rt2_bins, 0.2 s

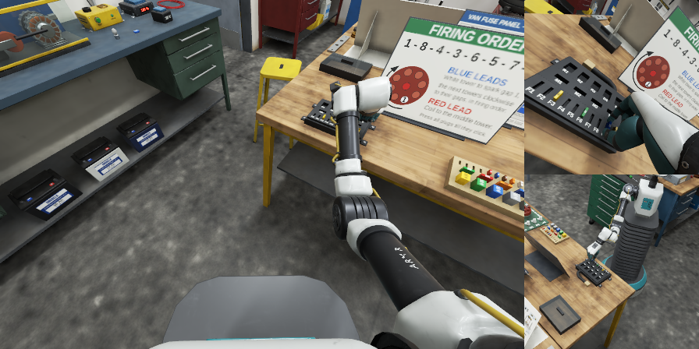R 657 -337 50, 4 -2 -100, 82 -57 4, 5, tips 16 33 124, 16 60 125, 7 45 63, -10 43 56, -22 42 51. Base. Camera 100 -3 531, 59 -1 -81, -1 -100 0

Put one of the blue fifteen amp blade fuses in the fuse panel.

0 128 128 126 128 128 128 255 128 128 128 128 128 128 128 128 128 128 128 128 128 128 128 128 128 128
